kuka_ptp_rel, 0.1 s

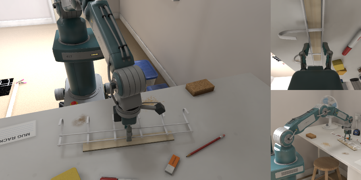R joints -14 64 54 0 63 109, 677 162 53, -1 -1 -100, 100 -8 -1, 37. Camera 1046 83 534, -75 20 -63, 23 97 3

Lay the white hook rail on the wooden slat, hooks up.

PTP_REL {A1 0.01, A2 1.36, A3 -2.12, A4 0.00, A5 0.75, A6 -0.01}
GRIP(26.8)
